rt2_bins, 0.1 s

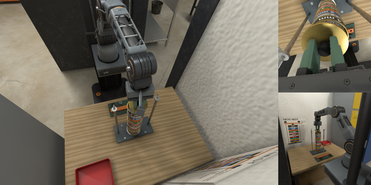R 608 31 349, 8 0 -100, -14 -99 -1, 21. Base. Camera 852 -89 807, -52 25 -82, 33 94 8

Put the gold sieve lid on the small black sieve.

0 127 128 127 128 128 128 255 128 128 128
